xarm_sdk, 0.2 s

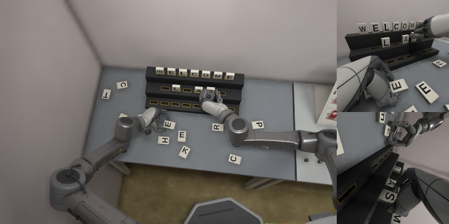R 678 -29 961, 89 -28 -35, 30 95 2, 17, tips 15 28 134, 16 73 135, 7 49 67, -12 47 60. L 606 188 873, -25 -49 -84, -89 45 0, 26, tips 14 -22 134, 16 -79 135, 7 -47 80, -11 -44 71. Base. Camera 198 185 2088, 35 -1 -94, -19 -98 -6
right.set_servo_cartesian([678.0, -29.0, 960.9, 176.4, 69.5, 158.9])
right.set_gripper_position(141)
right.move_thumb(14.8, 27.7, 133.8)
right.move_index(16.5, 73.2, 135.3)
right.move_middle(6.6, 48.8, 67.4)
right.move_ring(-11.5, 47.1, 60.0)
left.set_servo_cartesian([606.3, 188.2, 873.0, 180.0, -33.1, -116.6])
left.set_gripper_position(209)
left.move_thumb(13.8, -21.7, 133.9)
left.move_index(16.2, -79.3, 135.1)
left.move_middle(6.9, -47.4, 80.3)
left.move_ring(-10.6, -43.7, 71.1)
base.move(0.0, 0.0, 0.0)

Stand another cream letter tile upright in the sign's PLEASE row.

right.set_servo_cartesian([679.0, -29.3, 959.1, 176.3, 68.7, 158.8])
right.set_gripper_position(15)
right.move_thumb(14.4, 36.3, 131.8)
right.move_index(18.0, 63.8, 133.1)
right.move_middle(6.6, 48.5, 67.7)
right.move_ring(-11.1, 46.5, 60.3)
left.set_servo_cartesian([606.4, 187.0, 867.0, 180.0, -33.1, -116.6])
left.set_gripper_position(211)
left.move_thumb(13.5, -21.5, 133.8)
left.move_index(15.7, -79.5, 135.1)
left.move_middle(6.9, -47.4, 80.4)
left.move_ring(-10.6, -43.7, 71.3)
